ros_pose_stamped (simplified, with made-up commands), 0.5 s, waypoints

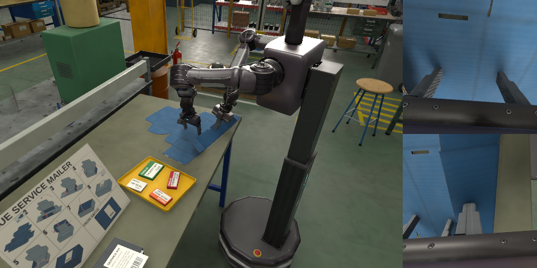R 361 44 904, 25 19 -95, -96 -2 -26, 0. L 474 121 877, 1 -24 -97, 100 2 0, 90. Base. Camera -308 1118 1742, 48 -66 -58, -80 -60 3
right_pose: {position: {x: 0.3614, y: 0.0444, z: 0.9042}, orientation: {x: -0.714, y: 0.682, z: -0.028, w: 0.158}}
right_gripper: {position: 0.0000}
left_pose: {position: {x: 0.4738, y: 0.1206, z: 0.8767}, orientation: {x: 0.696, y: 0.708, z: -0.085, w: 0.088}}
left_gripper: {position: 0.0898}
base: {forward: 0.0000, left: 0.0000, turn_left: 0.000}

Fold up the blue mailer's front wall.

right_pose: {position: {x: 0.3170, y: 0.0423, z: 0.9309}, orientation: {x: -0.714, y: 0.684, z: -0.035, w: 0.146}}
left_pose: {position: {x: 0.4698, y: 0.1212, z: 0.8639}, orientation: {x: 0.698, y: 0.706, z: -0.085, w: 0.086}}
left_gripper: {position: 0.0900}
base: {forward: 0.0001, left: 0.0000, turn_left: 0.000}
